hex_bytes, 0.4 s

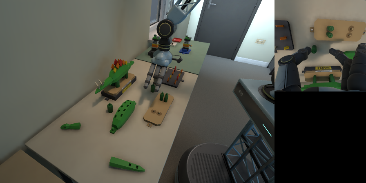R 136 454 700, -3 100 -7, -46 -7 -88, 59, tips 0 -42 176, 30 120 161, 0 40 178, -30 120 161. Base. Camera 569, 2 61 79, 100 -2 0

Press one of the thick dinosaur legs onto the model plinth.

66B6EC8F28217FF7FD9A78008008008008107F98008008008008107F9800800800
